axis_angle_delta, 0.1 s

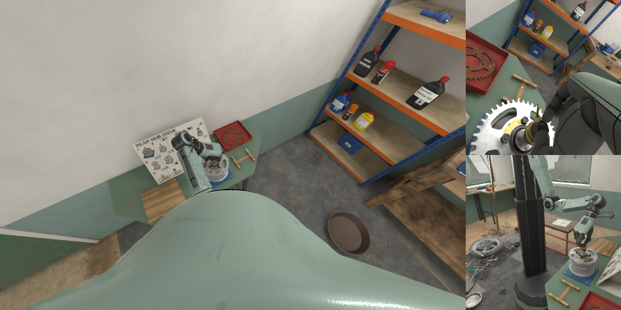R 576 76 201, 0 0 -100, 24 -97 0, 7, tips 22 37 128, 24 73 131, 8 54 76, -14 51 67. Base. Head -3 58. Camera 98 -3 992, 53 -3 -85, -5 -100 0

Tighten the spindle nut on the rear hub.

position: 0.1 -0.1 -0.2; rotation: 0.00 0.04 1.00 7.0; gripper: 0.9; thumb: 0.0 -0.1 0.0; index: 0.0 0.1 0.0; middle: 0.0 0.0 0.0; ring: 0.0 0.0 0.0
base: 0.0 0.0 0.0
